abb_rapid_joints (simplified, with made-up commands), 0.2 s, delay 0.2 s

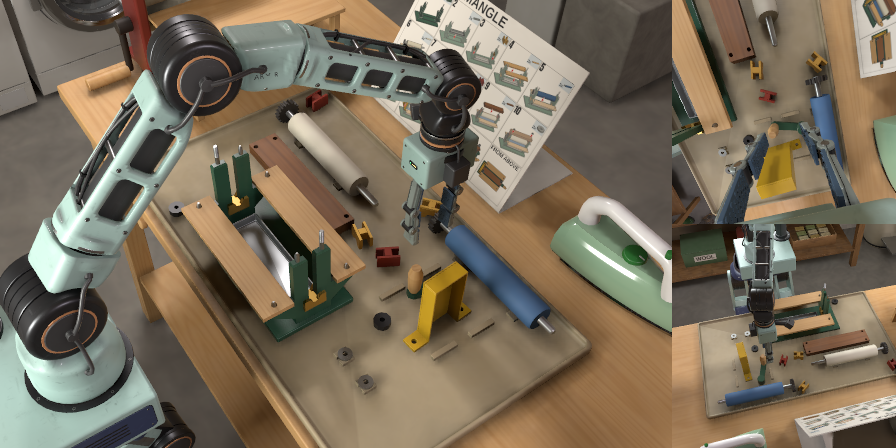R joints -3 37 -16 79 10 66 -105, 591 -78 156, -1 0 -100, 100 0 -1, 57. Torso joints 368. Base. Camera -9 -695 1112, 37 55 -75, 83 -56 0
MoveAbsJ [-2.8,36.7,-16.4,79.4,10.3,66.0,-104.7], v10, fine, tool0;
g_MoveTo 57.1;
Set_torso [367.5];
Set_base [0.0,0.0,0.0];

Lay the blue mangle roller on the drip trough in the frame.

MoveAbsJ [3.5,52.5,-16.8,55.0,13.5,74.1,-107.6], v500, fine, tool0;
Set_base [-0.1,0.1,0.0];
